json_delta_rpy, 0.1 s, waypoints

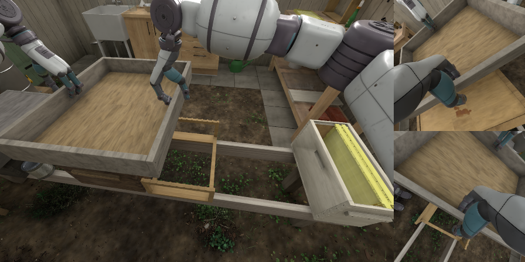R 671 69 1069, -7 -46 -88, 10 88 -47, 42, tips 21 27 153, 29 89 154, 6 90 155. L 735 530 1059, 3 25 -97, 15 96 26, 43, tips 21 -27 153, 30 -90 155, 7 -89 154. Base. Head 0 49. Camera 206 1 1419, 66 0 -75, 0 -100 0

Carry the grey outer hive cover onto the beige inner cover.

{"right": {"position": {"x": -0.5, "y": 65.7, "z": 0.1}, "rotation": {"roll": -2.2, "pitch": -0.4, "yaw": -1.8}, "grip": 0.22, "thumb": {"thumb_x": 0.0, "thumb_y": -1.0, "thumb_z": 0.5}, "index": {"index_x": 0.2, "index_y": -28.9, "index_z": -8.9}, "middle": {"middle_x": 0.7, "middle_y": -32.7, "middle_z": -14.2}}, "left": {"position": {"x": -2.6, "y": 101.4, "z": 5.5}, "rotation": {"roll": 2.0, "pitch": -0.4, "yaw": 0.5}, "grip": 0.23, "thumb": {"thumb_x": -0.3, "thumb_y": 0.4, "thumb_z": 0.2}, "index": {"index_x": -1.1, "index_y": 33.9, "index_z": -11.8}, "middle": {"middle_x": -0.8, "middle_y": 29.0, "middle_z": -12.0}}, "base": {"forward": -0.4, "left": 0.1, "turn_left": 0.0}, "head": {"pan": -0.3, "tilt": 0.1}}
